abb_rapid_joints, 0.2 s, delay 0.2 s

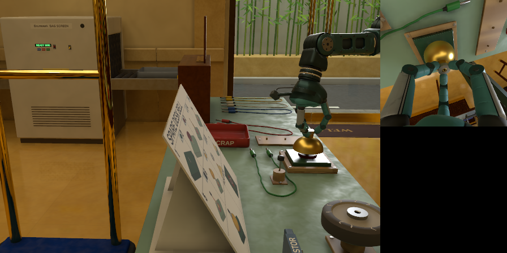R joints 30 49 41 10 -68 154, 557 -269 991, -27 2 -96, -96 9 27, 23, tips 0 -19 152, 18 10 152, -17 10 152. Torso joints 830. Base. Camera 1592 106 1323, -75 -59 -29, -62 78 0
MoveAbsJ [29.5,48.9,41.4,10.3,-68.1,153.8], vmax, fine, tool0;
g_MoveTo 22.9;
Set_thumb [0.0,-18.8,151.6];
Set_index [17.7,10.2,151.8];
Set_middle [-17.2,10.0,151.9];
Set_torso [829.7];
Set_base [0.0,0.0,0.0];

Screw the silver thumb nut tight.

MoveAbsJ [29.6,49.1,41.0,12.5,-69.3,148.0], vmax, fine, tool0;
g_MoveTo 28.4;
Set_thumb [0.0,-21.8,151.8];
Set_index [20.2,11.8,152.0];
Set_middle [-20.3,11.6,152.3];
Set_base [-0.2,0.0,0.0];
